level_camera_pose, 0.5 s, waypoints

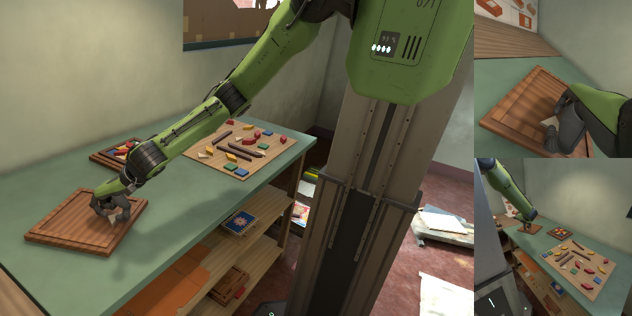R -283 548 639, -1 100 -1, -97 -1 24, 13, tips 17 26 107, 18 66 109, 6 44 68, -10 41 60. Base. Camera 572, 4 47 88, 100 -9 0
R429637410499600499403499524013t500500500i500500500m500500500r500500500 B500500500

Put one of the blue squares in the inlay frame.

R429637410497600500403498524017t500498499i499505500m500500505r500499505
